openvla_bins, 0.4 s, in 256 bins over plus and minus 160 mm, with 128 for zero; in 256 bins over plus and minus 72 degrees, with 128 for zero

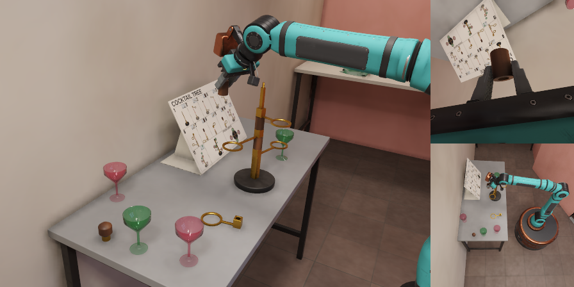R 27 -185 1163, -44 46 78, -79 22 -57, 31. Camera 707, 4 -91 -42

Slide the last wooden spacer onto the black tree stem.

189 97 148 128 128 128 66
